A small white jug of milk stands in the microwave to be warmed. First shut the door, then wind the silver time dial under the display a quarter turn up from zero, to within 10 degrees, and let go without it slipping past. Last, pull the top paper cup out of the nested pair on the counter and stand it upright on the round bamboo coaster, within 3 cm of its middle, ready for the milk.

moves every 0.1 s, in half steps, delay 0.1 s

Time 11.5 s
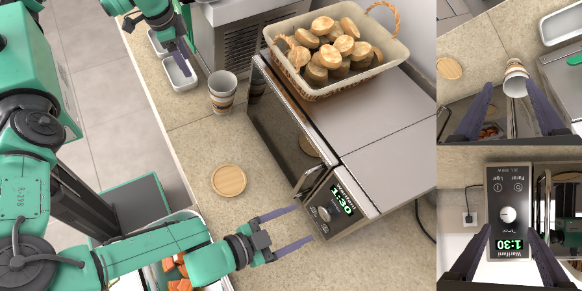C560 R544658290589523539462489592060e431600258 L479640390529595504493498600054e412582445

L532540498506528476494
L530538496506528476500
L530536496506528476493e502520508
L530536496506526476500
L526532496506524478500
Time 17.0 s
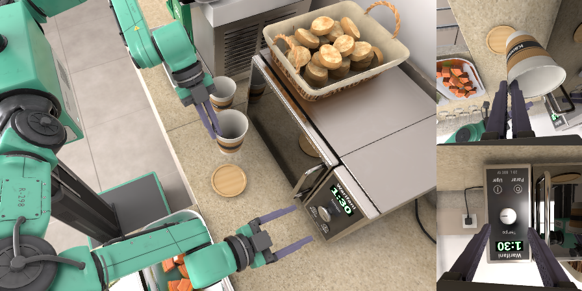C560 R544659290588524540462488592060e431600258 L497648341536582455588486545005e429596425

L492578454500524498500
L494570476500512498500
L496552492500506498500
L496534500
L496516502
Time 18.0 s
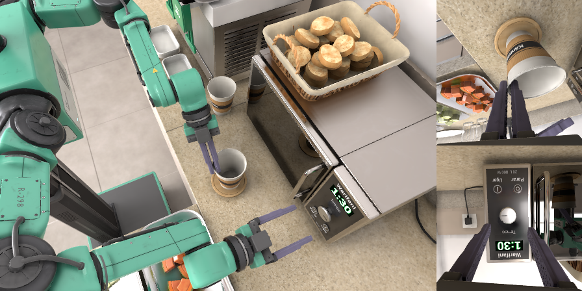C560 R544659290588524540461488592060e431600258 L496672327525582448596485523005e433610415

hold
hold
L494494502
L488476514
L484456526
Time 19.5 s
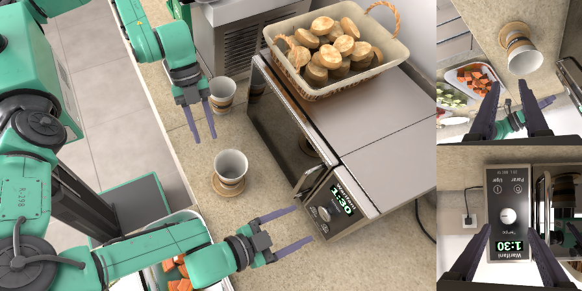C560 R544659290588524540461488592060e431600258 L490649339524582448596486523030e428598429

hold
hold
hold
hold
hold
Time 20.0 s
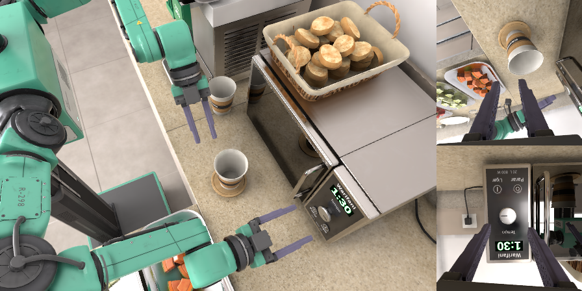C560 R544659290588524540461488592060e431600258 L490649339524582448596486523030e428598428

hold
hold
hold
hold
hold
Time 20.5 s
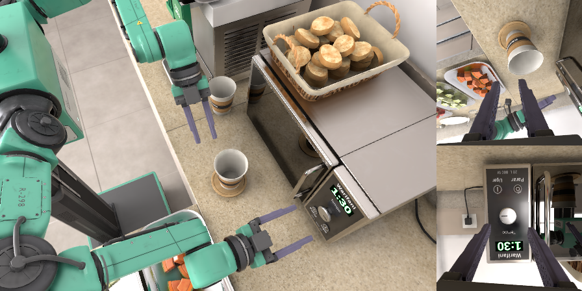C560 R544659290588524540461488592060e431600258 L490649339524582448596486523030e428598428

done
